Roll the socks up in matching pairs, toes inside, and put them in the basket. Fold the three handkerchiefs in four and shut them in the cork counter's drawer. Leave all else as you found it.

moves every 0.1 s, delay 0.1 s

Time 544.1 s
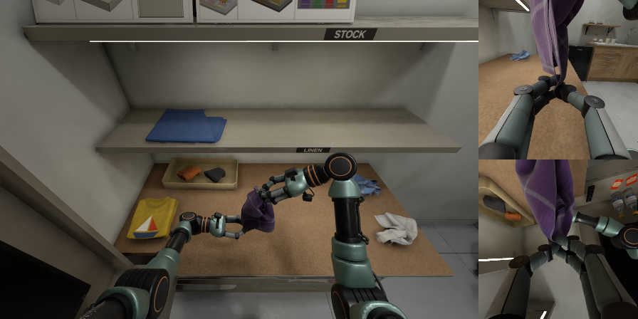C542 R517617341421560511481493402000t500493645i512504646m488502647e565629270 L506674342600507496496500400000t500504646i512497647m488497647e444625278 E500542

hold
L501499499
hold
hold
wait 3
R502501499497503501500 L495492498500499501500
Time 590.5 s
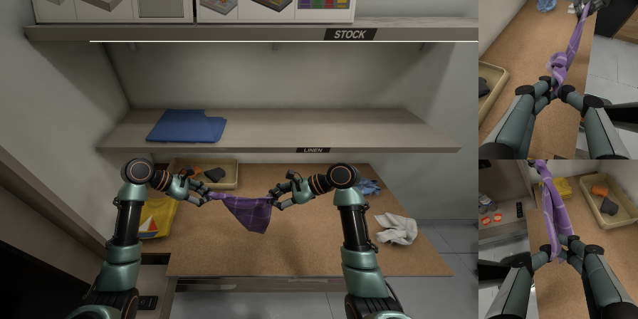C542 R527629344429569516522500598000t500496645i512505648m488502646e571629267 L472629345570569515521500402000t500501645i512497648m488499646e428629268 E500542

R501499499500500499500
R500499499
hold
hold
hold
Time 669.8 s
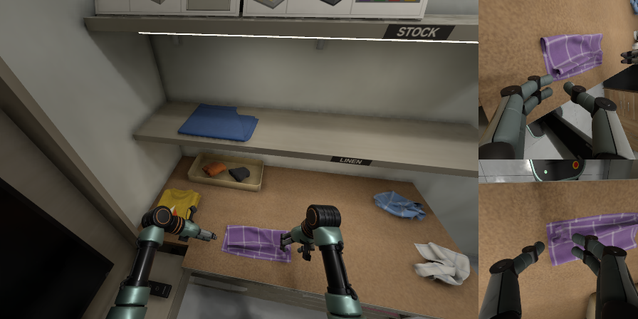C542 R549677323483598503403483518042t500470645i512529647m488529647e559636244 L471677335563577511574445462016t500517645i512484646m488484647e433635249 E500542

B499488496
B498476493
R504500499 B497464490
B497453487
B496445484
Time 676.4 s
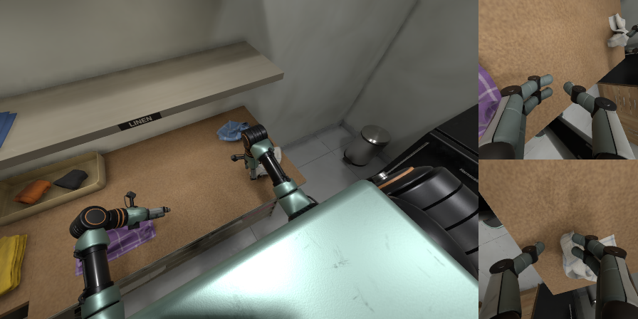C555 R512674357500600501489499599042t500470645i512529647m488529647e549630287 L426673312550577539583445502016t500517645i512484646m488484647e433632218 E472555

R505501504500518501500
R505501504500519501500
R505501505500519500500
R504501505500518500500
R504502505500518500500
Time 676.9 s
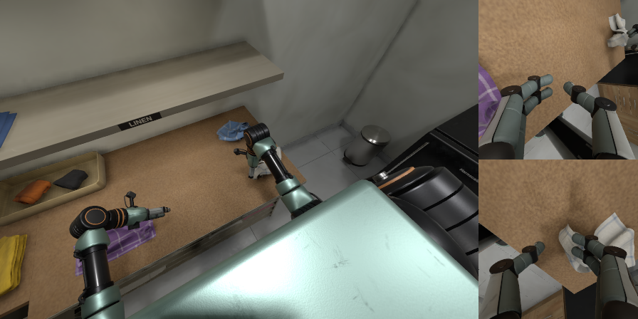C555 R514675359500600502523498597042t500470645i512529647m488529647e551630289 L426673312550577539583445502016t500517645i512484646m488484647e433632218 E472555

R504502504500518500500
R504501504500519500500
R504501504500518500500
R505501505501518500500
R505501505501518500500
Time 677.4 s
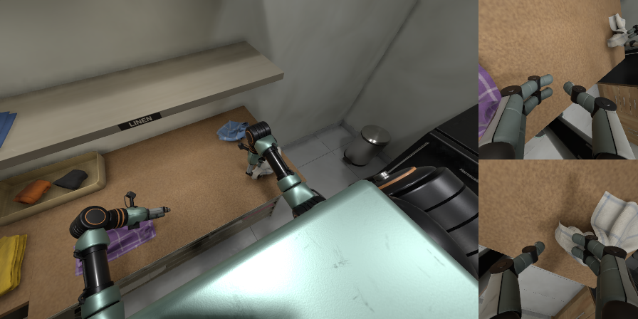C555 R516677362501600501554499584042t500470645i512529647m488529647e552629292 L426673312550577539583445502016t500517645i512484646m488484647e433632218 E472555

R504501505500519500500
R504501504500518500500
R504501505500518500500
R504501504500517500500
R503500502500511500500
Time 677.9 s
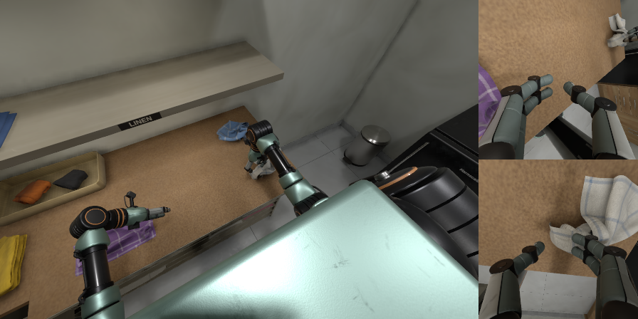C555 R518678366501600501581498559042t500470645i512529647m488529647e553628294 L426673312550577539583445502016t500517645i512484646m488484647e433632218 E472555

hold
hold
R500499499
R500500499500501500500
R497502497500505500500t500504499i500497499m500497499
R493504496500508500500t500502500i500498500m500498500
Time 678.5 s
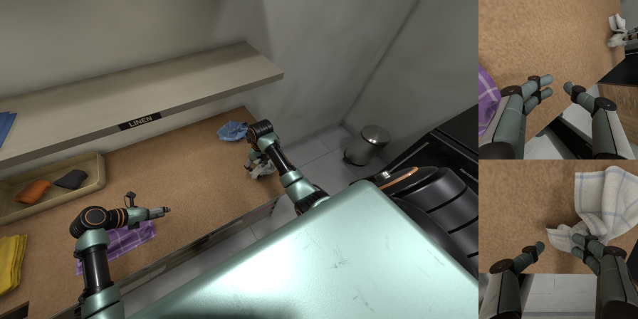C555 R519678366502600501584498554042t500470645i512529647m488529647e554628295 L426673312550577539583445502016t500517645i512484646m488484647e433632218 E472555

R492505494500510500500t500503500i500497500m500497500
R492505494501510500500t500499500i500501500m500501500
R492506494501510500500t500499500i500500501m500501500
R493505495500510500500i500501500m500501500
R498505497
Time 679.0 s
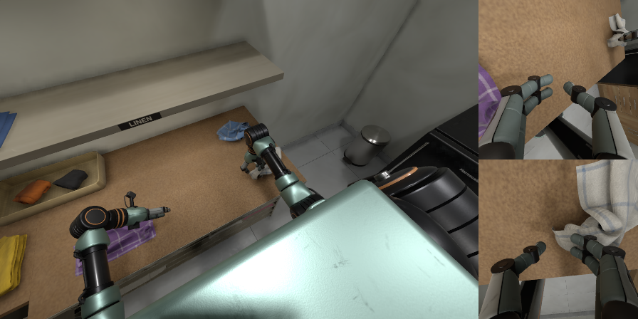C555 R515681364502600501592498539038t500472645i512527647m488527646e550629292 L426673312550577539583445502016t500517645i512484646m488484647e433632218 E472555

R502505500
R505506501
R505505501
R505505501
R505505501
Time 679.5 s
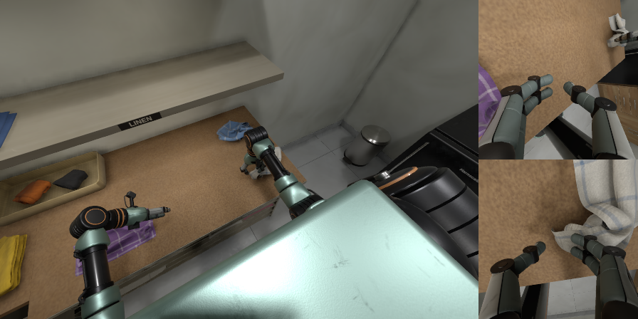C555 R516685364502600500594498534039t500472645i512527646m488527646e550629292 L426673312550577539583445502016t500517645i512484646m488484647e433632218 E472555

R505505502
R505505501
R504504501
R504504500
R503504500
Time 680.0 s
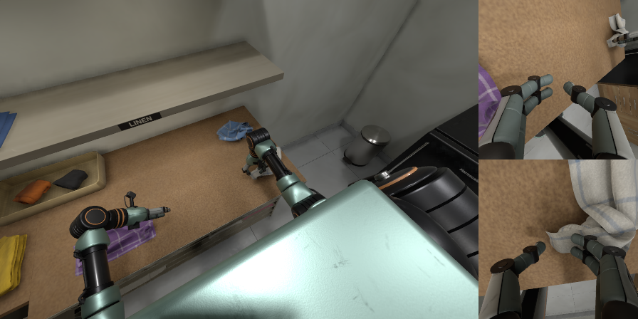C555 R518688365502600501594498534039t500472645i512527646m488527646e551628293 L426673312550577539583445502016t500517645i512484646m488484647e433632218 E472555

R503504500
R503504501
R503504501
R503504500
R503504500
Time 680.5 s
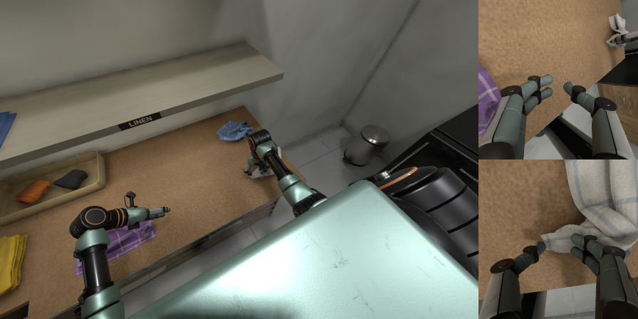C555 R519690366502600501594498534039t500472645i512527646m488527646e552628293 L426673312550577539583445502016t500517645i512484646m488484647e433632218 E472555

R504504500
R503504501
R503503500
R502503500
R502503499i500500501
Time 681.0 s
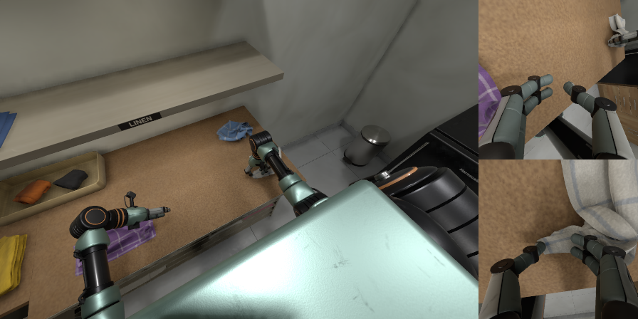C555 R521693366502600501594498534039t500472645i512527646m488527646e553628294 L426673312550577539583445502016t500517645i512484646m488484647e433632218 E472555

R502503500
R502503500
R502504500
hold
Ri500503501
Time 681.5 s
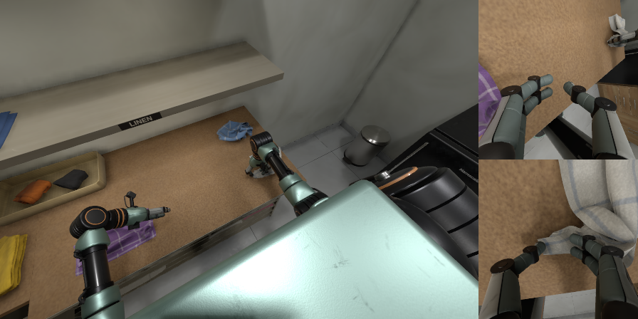C555 R521694367502600501594498534037t500472645i512524646m488526646e553628294 L426673312550577540583445502016t500517645i512484646m488484647e433632219 E472555

Ri500504501m500501501
hold
Ri500505502
R501503499500500499500i500506502m500502501
R501502499501500497500
R501502499501500496500i500507502
R501502499501500496500m500503501
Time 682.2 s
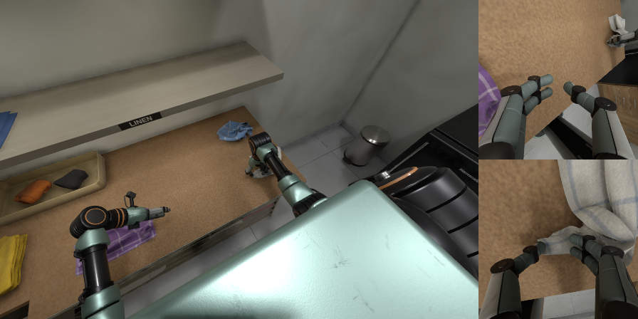C555 R521694367505600502594494534037t500472645i512525646m488526647e552628294 L426673312550577540583444502016t500517645i512484646m488484647e433632219 E472555

Ri500507502
Ri500507502
R502501499
Rt500500501
Ri500506501m500501500
Rt500504500i500496500m500494499
R503502500t500505500i500495500
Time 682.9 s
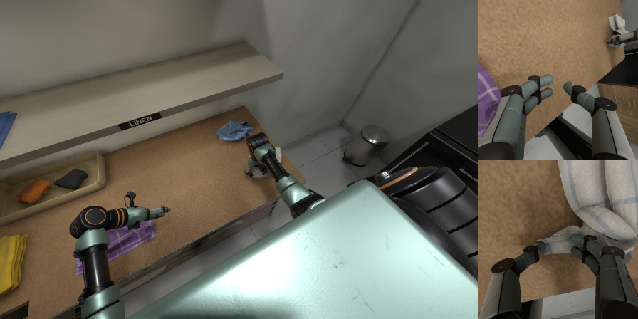C555 R521694367508600503594492534039t500472646i512527647m488528647e551628293 L426673312550577540583444502016t500517645i512484646m488484647e433632219 E472555

R504502500t500505500i500494500m500494500
R505501500t500505500i500495500m500495500
Rt500505500i500495500m500495500
R504501500t500505500i500495500m500495500
Rt500505500i500495500m500495500
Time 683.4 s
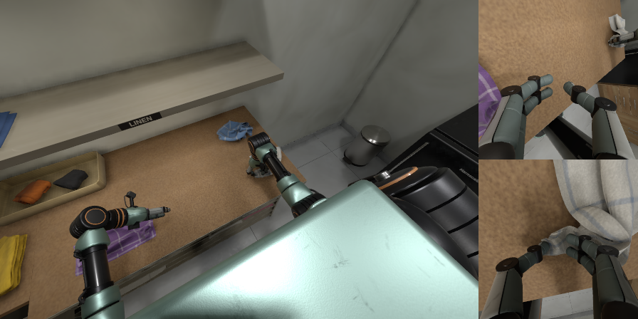C555 R523694367508600503594492534022t500479646i512518647m488518647e552628293 L426673312550577539583445502016t500517645i512484646m488484647e433632218 E472555

R503501499t500505500i500495500m500495500
R503501499t500505500i500495500m500495500
R504501500t500505500i500495500m500495500
R504501500t500506500i500495500m500495500
R503501500t500506500i500495500m500495500
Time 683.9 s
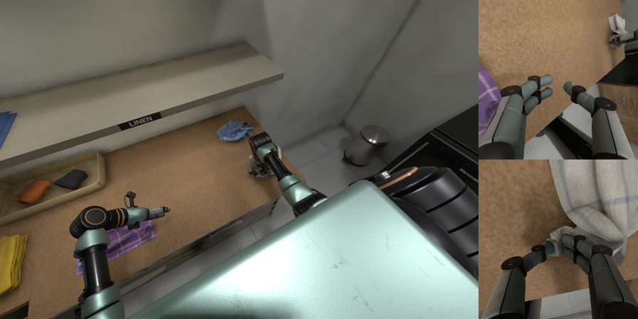C555 R524694367508600503594492534009t500485646i512511647m488511647e553628294 L426673312550577540583445502016t500517645i512484646m488484647e433632219 E472555

R503501500t500506500i500495500m500495500
R503501500t500506500i500495500m500495500
R503501500i500494500m500495500
R504501500t500502499i500493500m500494500
Ri500492499m500493499
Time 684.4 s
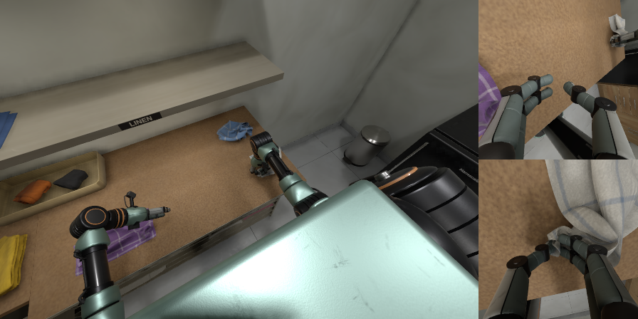C555 R525694368508600503594492534003t500488647i512507648m488507648e553628294 L426673312550577540583444502016t500517645i512484646m488484647e433632219 E472555

Rt500508497i500495498m500496498
Rt500519492i500489494m500490495
Rt500528486i500483490m500483491
Rt500528484i500481489m500481489
R501501499
hold
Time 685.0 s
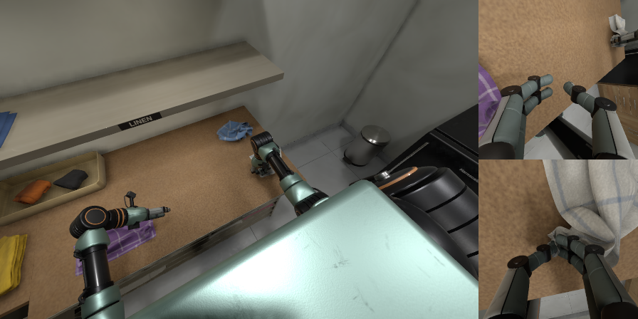C555 R525694368508600503594492534000t500492646i512504646m488504646e554628294 L426673312550577540583445502016t500517645i512484646m488484647e433632218 E472555

R501500499
hold
R501500499
hold
R501499499
hold
hold
R500499499
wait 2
R501495499501498499500
R501492498501496498500
R501491498501496498500
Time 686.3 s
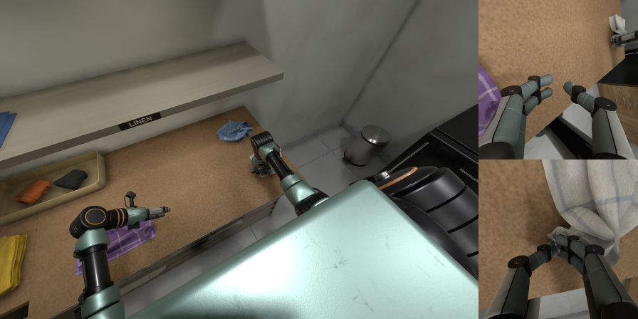C555 R526693368508600503593491534000t500492646i512504646m488504646e554628293 L426673312550577539583445502016t500517645i512484646m488484647e433632218 E472555

R501491498501496499500t500525485
R501491498501495499500
R501491498500495498500
R501491498500495498500
R501491499501495498500
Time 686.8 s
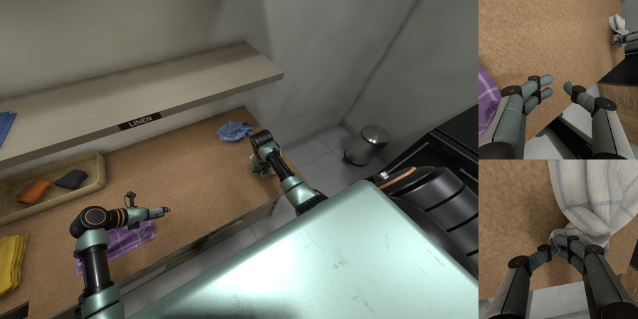C555 R526689367511599505590488542000t500492645i512503646m488504646e554629292 L426673312550577539583445502016t500517645i512484646m488484647e433632218 E472555

R503492497501491498500
R504494496501487499500
R505494495501484499500
R505494495501484499500
R505494495501484499500
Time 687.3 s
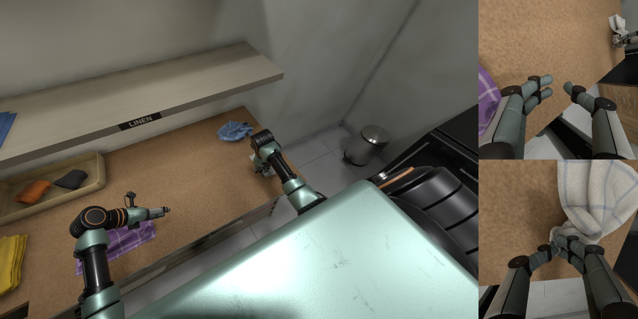C555 R528685366512599510578484560000t500493645i512503646m488504646e557629289 L426673312550577539583445502016t500517645i512484646m488484647e433632218 E472555

R505494496502484499500
R505494495502484499500
R505493495501484499500
R505494495501484499500
R505494495501484499500
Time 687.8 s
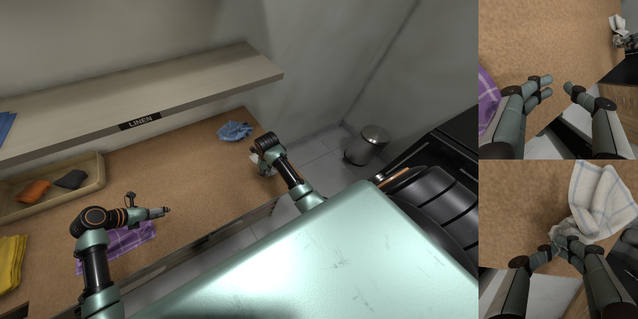C555 R530682364511598515559482578000t500493645i512503646m488504646e561630285 L426673312550577539583445502016t500517645i512484646m488484647e433632218 E472555

R505494495501484499500
R505494496501486499500
R503496497501490499500
hold
hold
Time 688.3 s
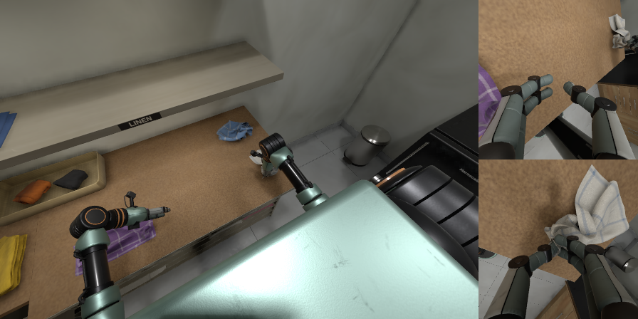C555 R532680363508598519537479590000t500493645i512502646m488504646e567629282 L426673312550577539583445502016t500517645i512484646m488484647e433632218 E472555

R504499499502493500500 L497500499t500505500i500495500m500495500
R507498499505486500500 L494500500t500511500i500489500m500489500
R510497498507482500500 L492499500
R510498498507482500500 L492499500
R509498499507482500500 L492500499
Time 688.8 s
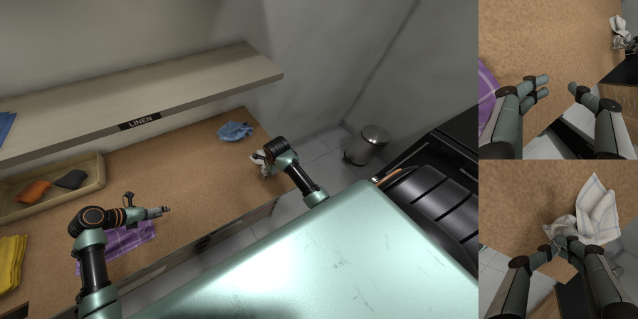C555 R534679362504596526522474594000t500493645i512502645m488504646e573628279 L424674312551577539583444502032t500525645i512476646m488476647e431632219 E472555

R509498500507482500500 L493500500
R509498500507482501500 L493500500
R509498499507482501500 L492500500
R509498499506483500500 L492500500
R509497499507482500500 L492500500
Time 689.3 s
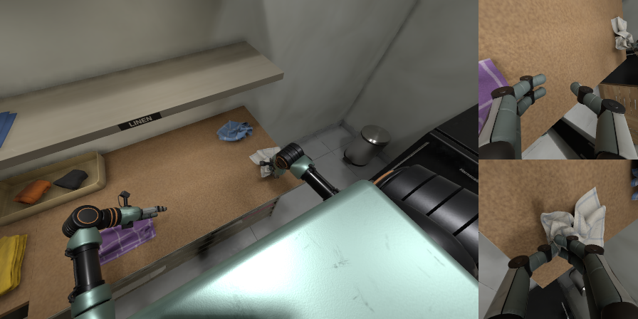C555 R539679363493592537491462592000t500493645i512502645m488504646e588622275 L420674313551577539583444502038t500528645i512473646m488473647e428631219 E472555

R509497499507482500500 L492500500
R509498499506483500500 L493500500500501500500
R507498499504488501500 L494500500502507502500
R504499500503493501500 L496500500504513503500
R503499500502495501500 L497500499505517504500
